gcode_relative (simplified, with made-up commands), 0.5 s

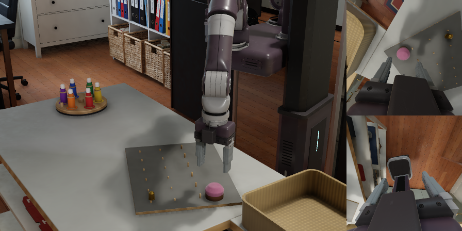R 326 -123 218, 0 0 -100, 0 -100 0, 94. L -180 621 111, 1 1 -100, 99 16 1, 66. Base. Camera -883 1660 789, 58 -71 -39, -78 -62 -1

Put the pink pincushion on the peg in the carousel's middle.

T1 G91 G1 X0.0 Y0.4 Z0.0
T2 G91 G1 X-3.5 Y-0.9 Z-34.9 A-0.1 B0.0 C0.2 S65.6
